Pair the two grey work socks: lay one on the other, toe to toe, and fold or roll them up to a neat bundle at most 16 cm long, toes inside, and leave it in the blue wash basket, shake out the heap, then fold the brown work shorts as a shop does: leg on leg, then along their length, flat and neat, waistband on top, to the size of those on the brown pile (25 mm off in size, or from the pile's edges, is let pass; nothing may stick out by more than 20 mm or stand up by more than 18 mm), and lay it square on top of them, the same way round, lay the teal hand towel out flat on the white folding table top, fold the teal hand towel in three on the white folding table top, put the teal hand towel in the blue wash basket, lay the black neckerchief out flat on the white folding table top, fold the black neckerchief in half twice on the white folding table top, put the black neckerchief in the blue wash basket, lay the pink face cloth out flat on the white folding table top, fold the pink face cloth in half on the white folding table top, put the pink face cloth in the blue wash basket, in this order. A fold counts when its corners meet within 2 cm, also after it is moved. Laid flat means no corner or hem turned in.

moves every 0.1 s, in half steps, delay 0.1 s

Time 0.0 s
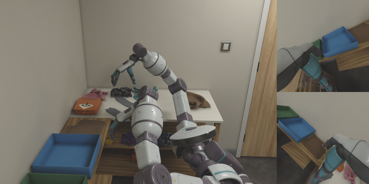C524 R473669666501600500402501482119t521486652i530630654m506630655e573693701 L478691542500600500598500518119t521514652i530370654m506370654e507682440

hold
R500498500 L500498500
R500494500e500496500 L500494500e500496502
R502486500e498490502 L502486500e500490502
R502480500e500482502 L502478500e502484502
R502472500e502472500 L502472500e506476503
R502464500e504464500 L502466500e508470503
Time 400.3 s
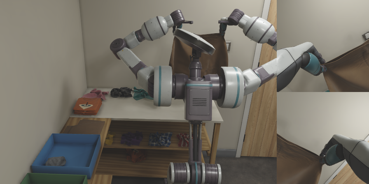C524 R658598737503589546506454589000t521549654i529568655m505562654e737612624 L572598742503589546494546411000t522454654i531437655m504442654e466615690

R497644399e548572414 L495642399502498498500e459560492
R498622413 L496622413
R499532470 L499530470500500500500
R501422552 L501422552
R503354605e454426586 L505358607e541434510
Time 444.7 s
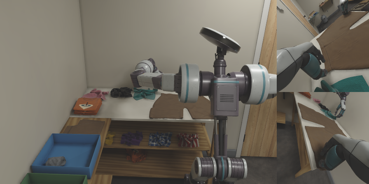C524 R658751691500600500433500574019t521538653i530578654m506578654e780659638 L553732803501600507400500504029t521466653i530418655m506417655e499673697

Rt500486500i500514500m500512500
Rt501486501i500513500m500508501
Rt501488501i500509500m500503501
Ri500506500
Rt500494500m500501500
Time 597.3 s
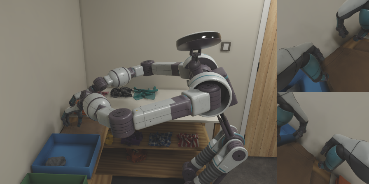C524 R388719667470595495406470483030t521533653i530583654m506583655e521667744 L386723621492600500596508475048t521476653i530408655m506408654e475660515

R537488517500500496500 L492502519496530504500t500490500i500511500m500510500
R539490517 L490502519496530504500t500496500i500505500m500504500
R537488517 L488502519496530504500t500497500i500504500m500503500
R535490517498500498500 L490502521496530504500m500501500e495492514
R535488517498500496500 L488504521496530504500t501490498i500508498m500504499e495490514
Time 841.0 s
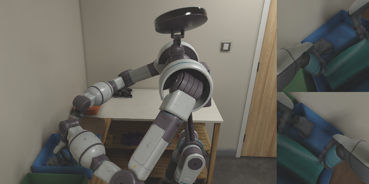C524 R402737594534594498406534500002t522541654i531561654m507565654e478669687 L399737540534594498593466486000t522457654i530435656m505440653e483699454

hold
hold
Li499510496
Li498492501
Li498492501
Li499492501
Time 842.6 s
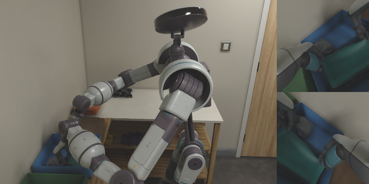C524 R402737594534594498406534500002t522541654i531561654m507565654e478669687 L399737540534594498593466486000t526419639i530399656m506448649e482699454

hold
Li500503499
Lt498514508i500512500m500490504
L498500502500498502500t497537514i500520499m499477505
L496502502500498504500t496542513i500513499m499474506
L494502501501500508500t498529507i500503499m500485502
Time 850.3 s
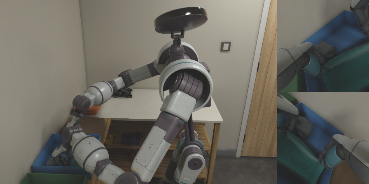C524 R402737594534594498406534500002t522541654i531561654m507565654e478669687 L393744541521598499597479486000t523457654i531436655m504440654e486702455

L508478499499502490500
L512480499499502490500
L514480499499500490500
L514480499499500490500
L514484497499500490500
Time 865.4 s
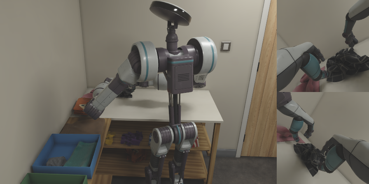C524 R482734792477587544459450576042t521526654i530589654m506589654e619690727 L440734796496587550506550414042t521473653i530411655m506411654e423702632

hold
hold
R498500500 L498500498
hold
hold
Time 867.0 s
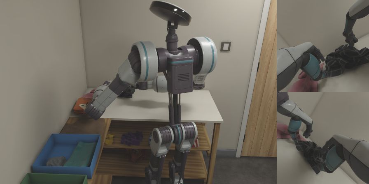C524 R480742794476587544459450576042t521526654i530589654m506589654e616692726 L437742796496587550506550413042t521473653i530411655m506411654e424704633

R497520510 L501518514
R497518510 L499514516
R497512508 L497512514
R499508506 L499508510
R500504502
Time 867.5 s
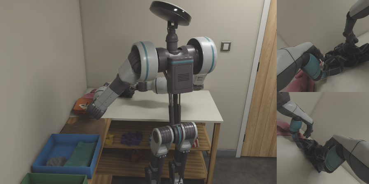C524 R480746796476587544459450576042t521526654i530589654m506589654e614694725 L436746800496587550506550414042t521473653i530411655m506411654e426704636

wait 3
Lt500502500
hold
R500502500 L500504502
R500504500 Lt500503500
R500506500
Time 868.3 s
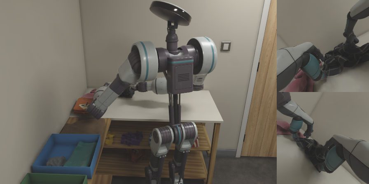C524 R480747796476587544459450576042t521526654i530589654m506589654e614694724 L436746800496587550506550413041t521472653i530411655m506411654e426704637

R500506502
R500506502 Lt501503501
hold
Rt500499500 Lt501504501
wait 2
R500504502 L502504500
R508504495500504500500t501497500 L503504492t501505501
R517502485502506500500 L503502484502502500500
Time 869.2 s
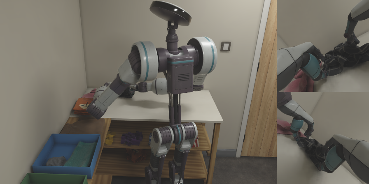C524 R480748796476587544460450577040t522529653i530589654m506589654e614694724 L437747800496587550506550413041t521472653i530411655m506411654e426704636

R524502480502506500500 L504502478t501506501
R524502478500506500500 L504502478500502500500
R524502478500506500500t499496501 L504502478500502500500t500507501
R524504478500506498500t499496501 L502502478500502500500
R524504478500506498500t499496501 L502502478500502500500
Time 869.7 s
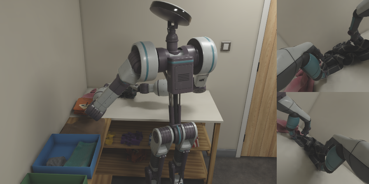C524 R486748790479586545464450579041t522528653i530589654m506589654e619697720 L438746794497586550505550414042t522473654i530411655m506411654e425705630

R524504478500506498500 L502502478500502500500t499506500
R524504478500506500500 L504502478500502500500
R522504480500506500500t498495500 L504502478500502500500
R515506487
Rt498494500
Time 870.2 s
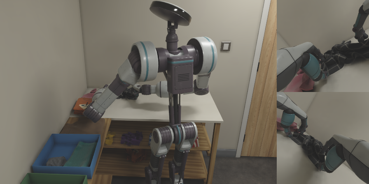C524 R491748785481586546468450580041t522528653i530589654m506589654e623700717 L439746789498586550503550414044t521475653i530411655m506411654e423704626

R502504500 L500504500
hold
Rt499494501 Lt500498500i500502500m500501500
R506504497502502498500 L500504496t500494499i500504499m500502499
R513504491 L503502492502502500500t501490499i500507499m500503500
R522504484502504500500 L505500486504504500500t500493499i500505499
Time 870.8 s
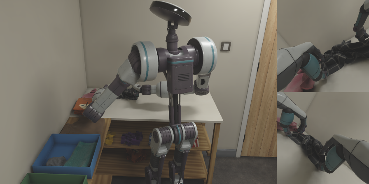C524 R492748785481586547468449580042t522527653i530589654m506589654e624700716 L439747788498587550503550413038t522471653i530413654m506412654e423705625

R528504478504506500500 L508498481504504500500t500497500i500502500
R533504473504508500500 L508502475504504500500t499507501i500494501m500498500
R537502469504508500500 L511502471504504498500m500497500
R539504469504508500500 L511504469504504498500
R539504467506508501500 L511502471504504500500
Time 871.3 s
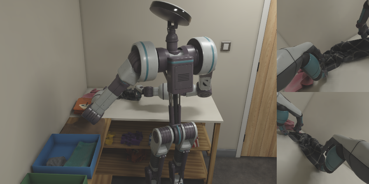C524 R500747779483585550473447580043t521526653i530589654m506589654e630703710 L441747783500585553500553415040t521471653i530412655m506411654e422705618

R537504467504508500500 L513506471504506500500
R539506467504508500500 L515506471504506500500t500503500
R539506469504508500500 L515506469504504500500
R539506469506508501500t499497500 L515504471504504500500t501505501
R539506469506508501500t499496501 L513504471504506498500
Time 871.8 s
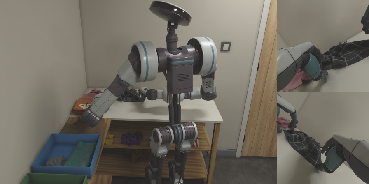C524 R509747771486582555479443580043t521526653i530589654m506589654e637706703 L445747775502582556497557418039t521470652i530411655m506411654e422705610

R539506469504508500500 L513504471504506498500t501506501
R539506469502510498500 L515508471502504500500t501506501
R539506469502510498500 L517506471502504500500
R539506469500508498500 L519506472500506500500t500508501
R541506471500508500500t498494500 L517506471500506500500
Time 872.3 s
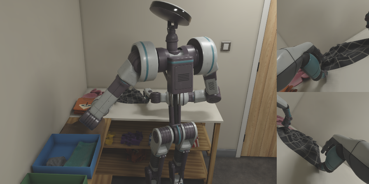C524 R519747763489581558485441579041t522528654i530589654m506589654e644708696 L449747768505581559493559420039t521470653i530411655m506411654e421705603

R539506471500508500500 L517506471t500509501
R539506469500508498500 L521506472500504500500
R539506469500508498500 L521506472500506500500t501510502
R541506471500510498500t498493500 L520506474498506500500
R536506475500508498500 L518508476498504498500
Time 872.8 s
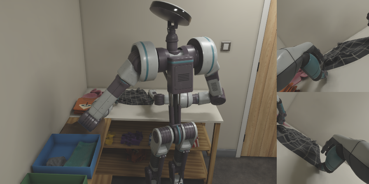C524 R529747755493581559491441580041t521528653i530589654m506589654e650708690 L453746761507581559489559420040t521471653i530411655m506411654e420703597

R532506477500506498500 L516508477500504498500t502510501
R524506484500506500500t498492501 L514506481t502511501
R517506487 L509506489498502500500
R510506495 Lt502511501
L502508500
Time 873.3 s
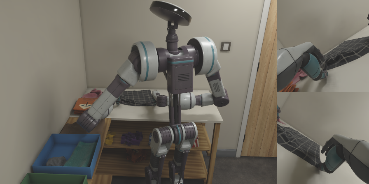C524 R535747751496581559495441581041t521528653i530589654m506589654e654708686 L456746756509581558487559420041t521472654i530411655m506411654e419702594

hold
Rt498491501 L502508498500500500500t501511500
hold
R502506500
R502502500500500498500 L500502502
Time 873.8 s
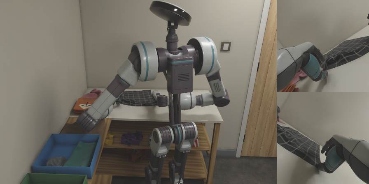C524 R535747751496581559495441581041t522527653i530589654m506589654e654708686 L457746756509581558487559420042t521473653i530411655m506411654e419702594

R502498500 L500498504
R500492502 L501490508500498500500t501510501
R498488502t498493501 L501484510
R498488502 L501482514500498500500t500504501
R496490504t500503500 L500486518500496500500t499495500
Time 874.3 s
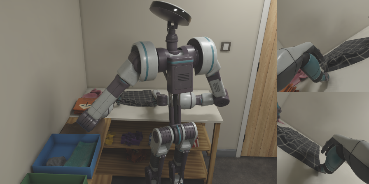C524 R535745751496581559494441581050t520519654i530589654m506589654e654708686 L457743758508581558488559420052t522483654i530411655m506411654e419702595

R493496505t501507499 L504496522t499491500
R491500507t502507499 L506502525t499492499
R491502507 L502502526500498500500t500495499
R491504507e493498509 L504504524
R493506505t500501500 L504510518t500499500
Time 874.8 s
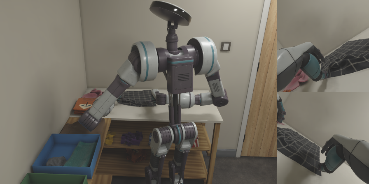C524 R533744753496581559494441581043t521526653i530589654m506589654e652708688 L457743764507581558490559420043t522474653i530411655m506411654e422705601

R498510504 L503514514
R500512502 L501516508
R500510502 L501512506500498500500
hold
hold
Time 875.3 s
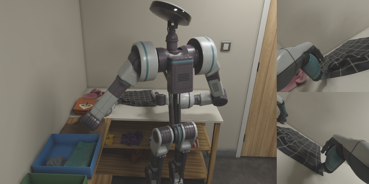C524 R533746754496581559494441581042t521526653i530589654m506589654e651709688 L458745767507581558490559420042t522473653i530411655m506411654e424707603

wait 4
R500502500
R500504498
hold
hold
R500500500
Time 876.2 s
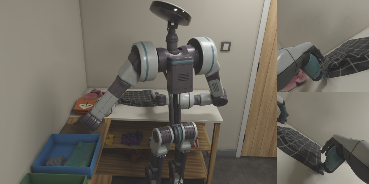C524 R533746753496581559494441581042t521526653i530589654m506589654e651709688 L458745767507581558490559420042t522473653i530411655m506411654e424707603

hold
L500502500
R500502500 L500504500
R500504500 L500506500
R500506500 L500506500
R500506500 L500504500
R500506500 L500506500
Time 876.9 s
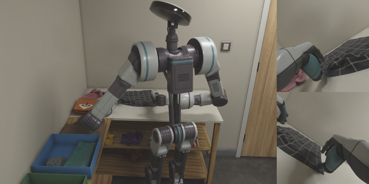C524 R533747753496581559494441581041t521527653i530589654m506589654e651709687 L458746767507581558490559420042t522473653i530411655m506411654e424707603

L500506500
hold
Rt500498500
Lt500503501
Rt500497500 Lt500504501
R500504502 L500504498
Rt501496501 L499504492
L497502484t500505500
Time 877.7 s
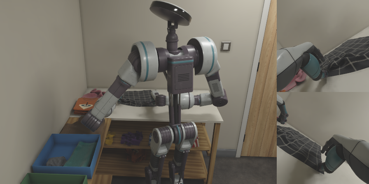C524 R533747753496581559494441581041t521528653i530589654m506589654e651709687 L458746766507581558490559420040t521471653i530411655m506411654e424707602

L496502474t500506500
Rt501495501 L497502468t500506500
R500502500 L497504462
L498502460t500506501
R500502498t501495501 L498502460
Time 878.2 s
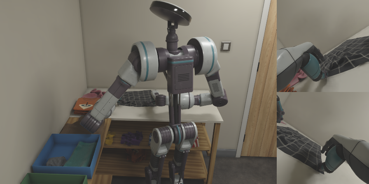C524 R533747753496581559494441581041t521528653i530589654m506589654e651709687 L457746758507581558490559420041t521472653i530411655m506411654e424706594

R500504496 L497504462t500506501
R500504496t500495501 L495504465
R500504496t500494501 L497504468
R501504494 L497504470
R501504494 L498504472
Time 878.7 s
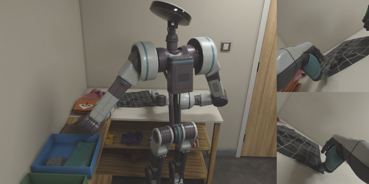C524 R533747752496581559494441581041t522528653i530589654m506589654e651709687 L457746749507581559491559420042t522473653i530411655m506411654e424704585

R501504492 L500504474t499506501
R503504490t499493500 L500504478
R505504486 L502506480
R510506483t499492500 L508506479
R514504479 L512504479t500507501
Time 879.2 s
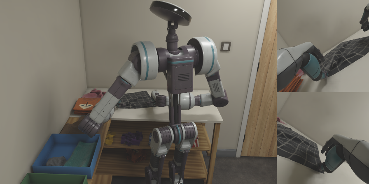C524 R533747750496581559494441581041t522527653i530589654m506589654e652709685 L457746743507581559491559420041t521472653i530411655m506411654e425703579

R518504476t499492501 L516504479
R521504472 L518504481
R521506468t498493501 L522506482t501507501
R523506464 L524504482
R525506462 L527504484t502507501
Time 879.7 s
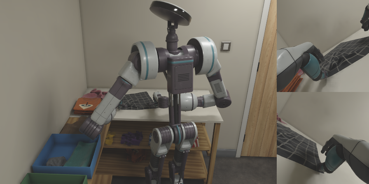C524 R538747743496581559494441581042t522527653i530589654m506589654e657709681 L461746738507581559490559420042t520473653i530411655m506411654e428705574

R530506458 L529506487
R530504460t498492501 L529506489
R525506462 L527504492
R521506470 L523504494
R516506475t497492501 L516504497t502506501
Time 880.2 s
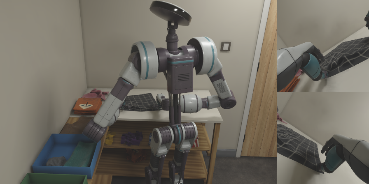C524 R544747733496581559494441581042t522527653i530589654m506589654e663707675 L468746735507581558490559420043t521474654i530411655m506411654e433707572

R511506485 L510506499
Lt503506500
L502506500
hold
Lt502505501
L500498500498500500500t502510501i500496500m500496500
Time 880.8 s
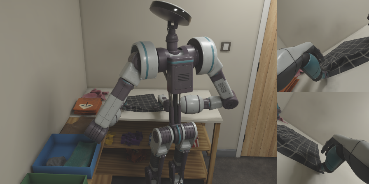C524 R546747731496581559494441581042t521527653i530589654m506589654e664707674 L470746735507581558490559420043t522474653i530411655m506411654e434708571

Rt498491501 L502492498496498500500t501514500i500492500m500492500
L502486500492496499500t501516500i500492500m500492500
L502478498488494501500t500513499
L500472502482492502500
L500474502476492502500t499497500
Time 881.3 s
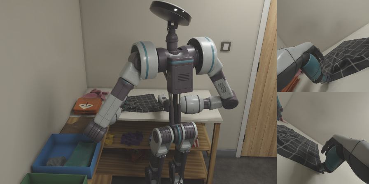C524 R546747731496581559494441581042t521527654i530589654m506589654e664707674 L470743734505585553493553415068t523490653i530402655m506402654e432707574

Rt498491500 L499478506472494500500t498492500
L501482506472494500500t498492500
Rt498491500 L499484508470494501500t499495500
L501486508470494501500
L499486510470494501500
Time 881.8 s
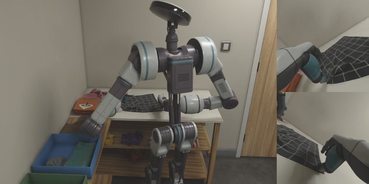C524 R546747731496581559494441581042t521527653i530589654m506589654e664707674 L470738735502595530498530405061t521483653i530402655m506402654e425706588

L499490512470494499500
L497492512470496499500
L497496512474496500500
L499496510480496500500
L499498510484496501500
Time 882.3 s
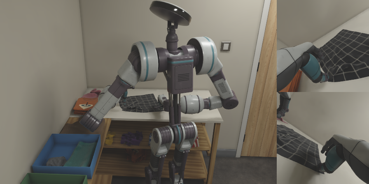C524 R546747731496581559494441581042t521526653i530589654m506589654e664707674 L469736736501600506502506400060t521483653i530402655m506402654e423706604

L499500506490498501500
hold
hold
hold
hold
hold
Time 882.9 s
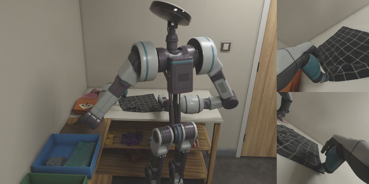C524 R546747731496581559494441581042t521526653i530589654m506589654e664707674 L469736737500600501504501400060t521483653i530402655m506402654e423706607

Rt499492501 L502500502
hold
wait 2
L502504498
L507508495498498500500
L513514491498494500500
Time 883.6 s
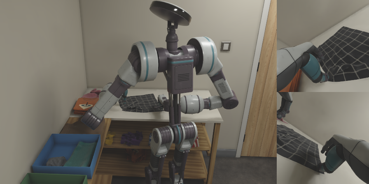C524 R546747731496581559494441581042t521527653i530589654m506589654e665707674 L470737737500600500504500400060t521483653i530402655m506402654e424707607

L517520491500492500500
L519526490500492500500
L517528491500490500500
L513530493500490500500
L508534497500492500500
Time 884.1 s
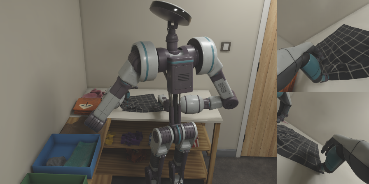C524 R546747731496581559494441581042t521527653i530589654m506589654e665707674 L474743735501600500512500401060t521483653i530402655m506402654e430711605

L504532498
L500528502
L500522502
L500516502
hold
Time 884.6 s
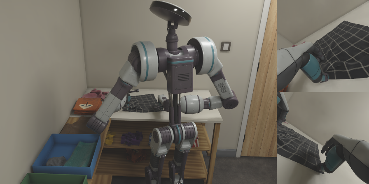C524 R546747731496581559494441581042t521527653i530589654m506589654e665707674 L474749735501600500514500401060t521483653i530402655m506402654e432713603

Rt499492501
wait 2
L500502500
L500504500
L500506500
L500506502
L500506502
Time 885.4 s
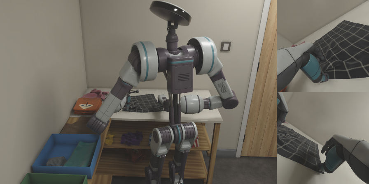C524 R546747731496581559494441581042t521527653i530589654m506589654e665707674 L474750735500600500514500401060t521483653i530402655m506402654e432713603

Rt499492501 L500506500
hold
Rt499493501
hold
hold
Lt500504500i500495500m500496500
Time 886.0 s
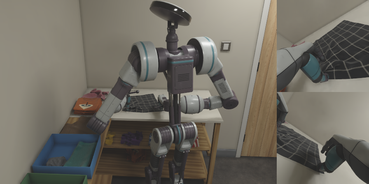C524 R546747731496581559494441581041t521527653i530589654m506589654e665707674 L474751735500600501514501401061t521482653i530402655m506402654e432713602

L500506500t500509500i500490500m500491500
Lt500514500i500485500m501486500
Rt498492501 Lt500516500i500483499m501484500
Lt500517499i500483498m501482499
Rt498491500 Lt501515499i500489499m500481499
Lt500508500i500494501m500481499
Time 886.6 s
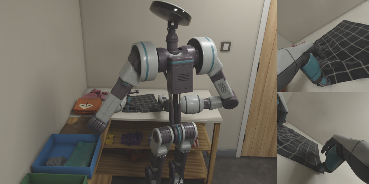C524 R546747731496581559494441581041t521527654i530589654m506589654e665707674 L474751735500600501514501401103t521504653i530379653m507381653e433713602

Lt500505500i500500502m500483499
Lt500505499i500498501m500485499
L500504500t500505499i500495499
Lt500504499i500494498m499505502
L500504500t500501500i500495498m499511502
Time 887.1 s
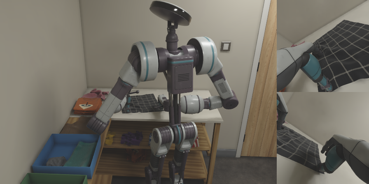C524 R546747731496581559494441581042t521527653i530589654m506589654e664707674 L474751735500600501514501401119t521514652i530372654m506358652e433713602

Rt499492501 Lm500510502
L500506500i500495498m500508501
Li500495498m500507501
Lt500499500m500508501
L500506500496498500500
Li500497499m500508502
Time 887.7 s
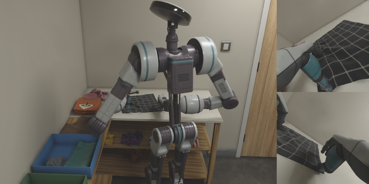C524 R546747731496581559494441581042t521527653i530589654m506589654e664707674 L474751735500600501514501401119t521514651i530372654m506367653e433713602

Li500498499
L500506498
Rt499493501 Li500499500m500507502
Lm500508502
hold
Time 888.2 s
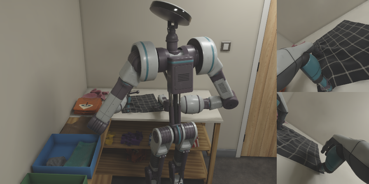C524 R546747731496581559494441581042t522527653i530589654m506589654e665707674 L474751735500600501514501401119t521513652i530371654m506368654e433713602

hold
L500506498
hold
Lm500508501
Rt498492501
hold
